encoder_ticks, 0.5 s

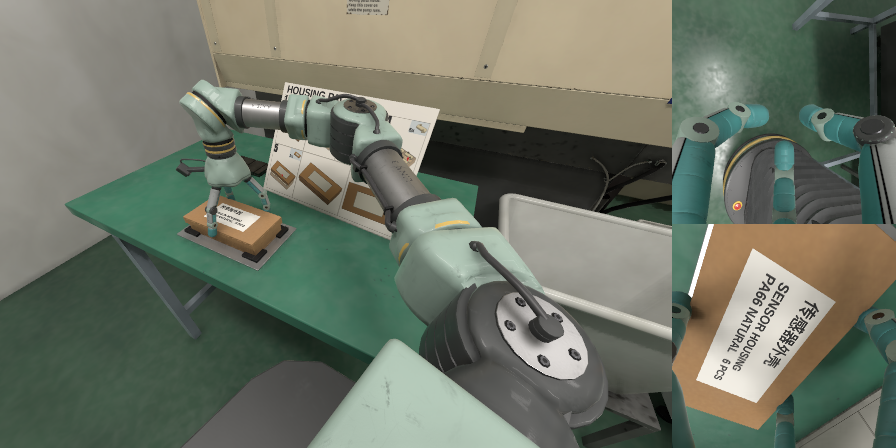R joints 99 37 -94 73 -120 114 -109, 590 -275 47, -1 2 -100, 28 -96 -2, 126, tips 0 -84 146, 56 35 148, -55 33 149. L joints 92 82 -81 133 -118 79 -13, 430 311 70, 47 -27 -84, 57 -63 52, 31, tips 0 23 146, 20 -12 147, -20 -12 146. Torso joints 247. Base. Head -48 41. Camera 82 -62 441, 50 -56 -66, -74 -67 0
3173,2474,974,2875,687,3341,813,126,0,-84,146,56,35,148,-55,33,149,3096,2975,1121,3564,705,2950,1896,31,0,23,146,20,-12,147,-20,-12,146,247,0,0,2048,1502,2514

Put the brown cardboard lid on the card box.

3162,2475,973,2880,683,3331,822,131,0,-87,145,59,36,149,-58,35,149,3096,2976,1121,3564,705,2950,1895,31,0,23,147,20,-12,147,-20,-11,146,247,0,0,2048,1503,2514
